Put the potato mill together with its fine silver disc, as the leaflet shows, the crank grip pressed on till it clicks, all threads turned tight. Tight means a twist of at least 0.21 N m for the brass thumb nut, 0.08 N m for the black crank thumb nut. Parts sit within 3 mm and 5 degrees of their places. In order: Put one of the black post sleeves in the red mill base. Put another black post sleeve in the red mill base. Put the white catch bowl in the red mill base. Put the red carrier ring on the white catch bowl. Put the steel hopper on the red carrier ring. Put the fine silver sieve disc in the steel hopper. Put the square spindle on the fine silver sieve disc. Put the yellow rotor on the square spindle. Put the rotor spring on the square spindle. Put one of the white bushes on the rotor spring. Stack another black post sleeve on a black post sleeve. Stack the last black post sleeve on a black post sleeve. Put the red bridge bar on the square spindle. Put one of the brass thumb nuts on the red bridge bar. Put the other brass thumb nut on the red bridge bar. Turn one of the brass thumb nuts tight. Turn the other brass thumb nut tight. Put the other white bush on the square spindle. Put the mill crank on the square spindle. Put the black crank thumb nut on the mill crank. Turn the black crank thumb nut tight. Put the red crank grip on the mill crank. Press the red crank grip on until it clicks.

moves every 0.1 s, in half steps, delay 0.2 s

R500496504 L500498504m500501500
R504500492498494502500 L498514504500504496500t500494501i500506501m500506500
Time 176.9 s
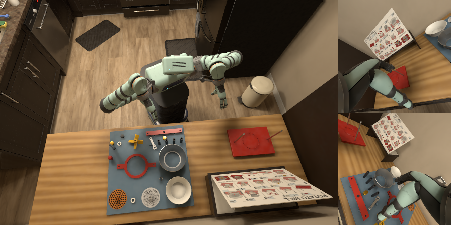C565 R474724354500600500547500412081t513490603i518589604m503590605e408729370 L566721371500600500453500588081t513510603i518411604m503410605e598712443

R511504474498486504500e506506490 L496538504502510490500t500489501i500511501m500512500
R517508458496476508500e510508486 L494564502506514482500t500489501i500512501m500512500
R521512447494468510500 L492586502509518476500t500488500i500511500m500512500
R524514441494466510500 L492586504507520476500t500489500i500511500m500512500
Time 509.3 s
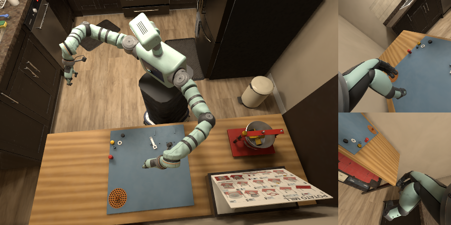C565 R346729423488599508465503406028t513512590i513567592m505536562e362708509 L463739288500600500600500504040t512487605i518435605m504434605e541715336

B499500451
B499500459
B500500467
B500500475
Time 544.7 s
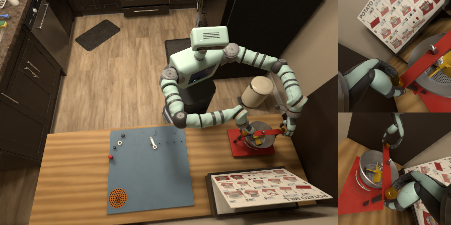C565 R607748333499600500594501466033t512517604i518562605m504562605e512716339 L663748337500600501469499595034t512484605i518437605m504437605e666718432

R498498500500396498500 L498496502500398500500i500501500
R498498502500396498500 L498494502500398500500
R498498502500396500500 L498494502500398500500
R500496504500402500500 L496496502502398500500
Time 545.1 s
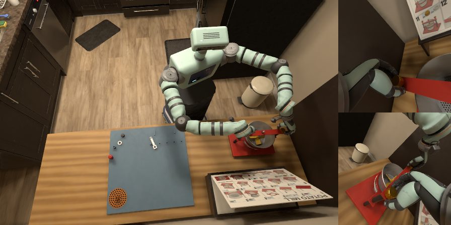C565 R607748332499600500586500552033t512516604i518562605m504562605e520724341 L663748337499600500407500537034t512484605i518438605m504437605e659711422

R500496506500440498500 L496496504502398498500
R498496506498480498500 L496494504502406498500
R494496504 L492492502500442498500
R494496502498500502500 L490494502500480500500
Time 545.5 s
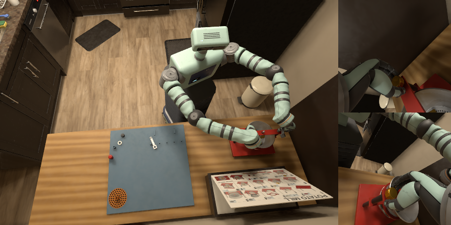C565 R608748333501600501561499579033t512516604i518562605m504562605e534722347 L664748337500600500404500473034t512484605i518438605m504437605e641707407

hold
L498498506500500500500
L500498506
hold
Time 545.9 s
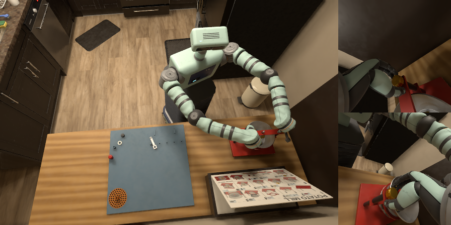C565 R607748333500600500561500579033t512516604i518562605m504562605e534722347 L663748337500600500407500464034t512484605i518438605m504437605e638707404

hold
hold
R496498504
L498498506
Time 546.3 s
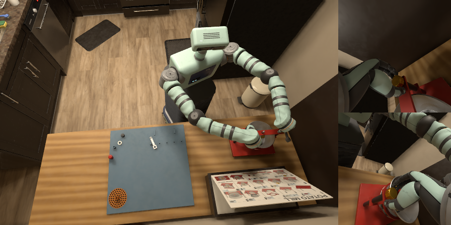C565 R607748333500600500561500579033t512516604i518562605m504562605e534722347 L663748337500600500406500465034t512484605i518438605m504437605e638707404

hold
L498498504
hold
hold
R496496502500502500500t500505500i500495500m500495500 L498496504500502500500t500494499i500504500m500505500
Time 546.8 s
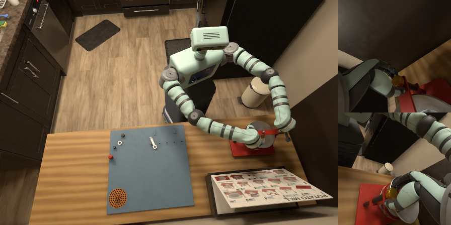C565 R607748333500600500561500579033t512516604i518562605m504562605e534722347 L663748337500600500406500465034t512484605i518438605m504437605e639707404

R498496502500506500500 L498496504500506500500
R498498504500514500500t500505500m500495500 L498496504500514500500i500504500m500505500
R496498504500528500500t501505499m500500499 L498496504500528500500t501495500m500501500
R496498502500560500500t502518495i499489497m500496498 L498498504500558500500t502480494i499512497m500506498
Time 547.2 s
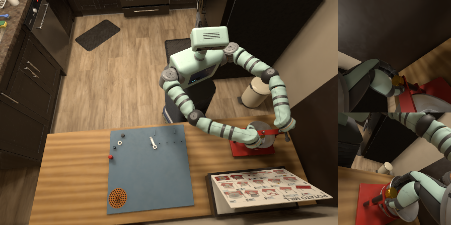C565 R607748333500600500565500576025t512521604i518558605m504557605e532722346 L663748337500600500405500470025t512479604i518442605m504442605e640707406

R496496502500590500500t503529488i499481493m500492497 L498498504500586500500t504464483i499523491m500511495
R496496502498602498500t504529487i499479492m500491497 L498496506500598502500t505461478i499526488m500513494
R498496502500604498500t504528487i499477491m500489496 L500496504500602502500t504468484i499522491m500511496
R498496502500604498500t504525489i499480493m500491497 L502496502498602502500t503472488i499520493
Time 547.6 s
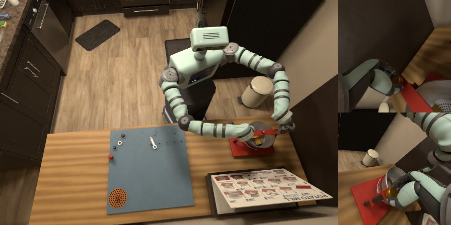C565 R607748333499600499597501526019t512526603i518558605m503556604e517723340 L663748337500600501404500527018t513475603i518443605m503444604e655709418

R498496502500604500500t503520492i499484495m501493498 L502496502498602502500t502478492i499516495m501507498
R498496502500604500500t502514495i499488496m501496499 L502496502500602500500t501485495i499511497m501504499
R498496500500604498500t502510498i499491498m501497500 L500496500500602500500t500489497i498508498m501503500
R496498500500604498500t501506499i499493499m500498500 L500496500498600502500t499492498i499506499m500502500
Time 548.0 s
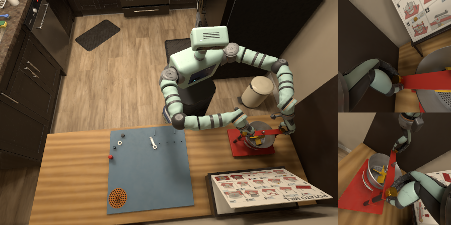C565 R607748333499600500581500441019t512525604i518557605m504556604e513712340 L663748338501600501458499591019t514476604i518443605m503444605e665717430

R496498500500606500500t501505499i499495499m500499500 L500496500498600502500t499494499i499504499m500501500
R496498500500606500500t500503499i499496499m500500499 L498496498500602500500t499496499i500503499
R496496500500598498500t500502499i500497499m500501500 L498496498500602500500t498497499i500503499m501500500
R496496500500560498500 L496496498500594502500t498498499i500502499m500499500
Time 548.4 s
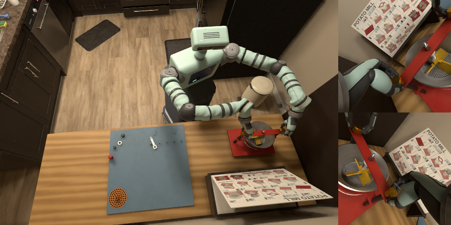C565 R607749333499600500524500403021t513523604i518557605m504555605e526699348 L664748338501600501524499597021t513477605i518442605m503444605e665724429

R496496500498520500500t501506499i500496499m500499500 L496496498500584502500i500502500
Rt502512497i499493498m500497499 L492496500500564500500t499497499i500504499m500500499
Rt503519495i499489497m500495499 L490496502500530500500t499492498i500507498m500502499
R496496502t503520494i499489497m500496499 L492496504500508500500t500485496i499510497m500504498
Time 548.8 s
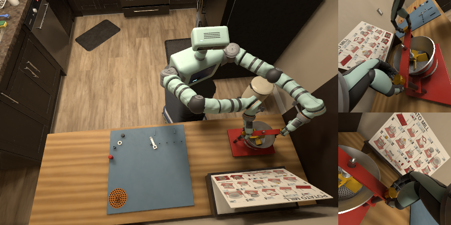C565 R607748333500600500497500400021t512522604i518556605m504555604e532695353 L664748337500600500576500565023t513478604i518442605m503444605e654721414

Lt502478493i499513496m500505498
Rt502515495i499490497m500498499 Lt502484496i499509498m500503500
Rt501509498i500494499m500499500 Lt502486496m500501500
Rt501506499i500496499m500499500 Lt501490497i500507498
